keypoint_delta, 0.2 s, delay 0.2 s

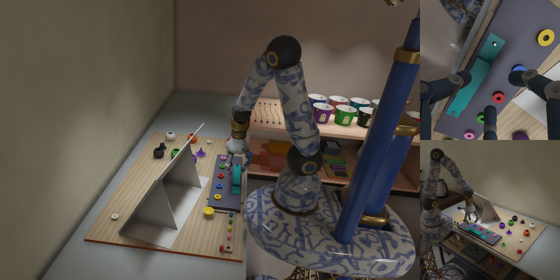R 139 663 1007, -1 100 0, -99 -1 11, 53, tips 0 -34 147, 30 17 146, -30 18 147. Base. Camera 787, 3 47 88, 100 -6 0

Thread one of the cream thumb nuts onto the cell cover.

R456415475487499506517500493t500508500i493496500m507496500 B500500500
